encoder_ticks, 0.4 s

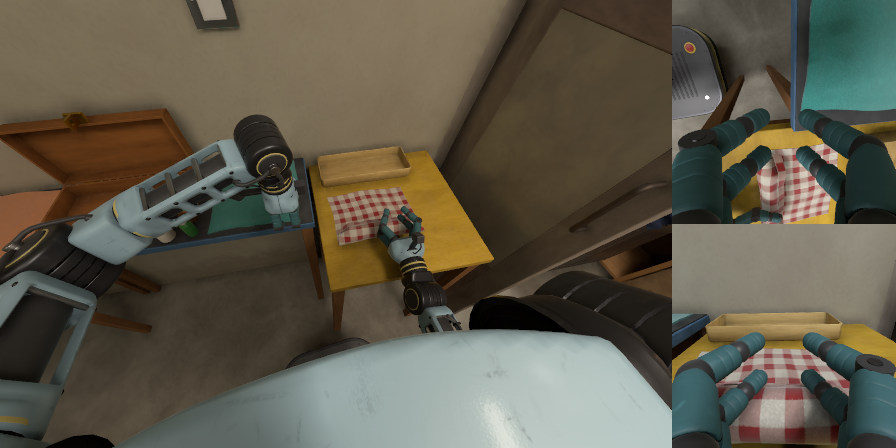R joints -45 -3 2 124 18 12 72, 409 -270 71, 99 -13 1, -13 -99 0, 30, tips 19 -23 131, 19 23 131, -19 23 131, -19 -23 131. L joints 71 17 -73 103 -116 102 71, 443 1 141, 18 -2 -98, 98 -12 18, 23, tips 18 19 131, 19 -19 131, -19 -19 131, -19 19 131. Torso joints 682. Base. Camera 119 -20 569, 52 -15 -84, -28 -96 0
1538,2018,2074,3458,2256,2184,2867,30,19,-23,131,19,23,131,-19,23,131,-19,-23,131,2855,2246,1220,3216,728,3204,2858,23,18,19,131,19,-19,131,-19,-19,131,-19,19,131,682,0,0,2048

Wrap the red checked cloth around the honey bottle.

1709,2006,2101,3370,2261,2095,2851,30,19,-23,131,19,23,131,-19,24,131,-19,-23,131,2855,2245,1220,3214,728,3204,2856,22,18,20,132,19,-20,131,-19,-19,131,-19,19,131,682,0,0,2048
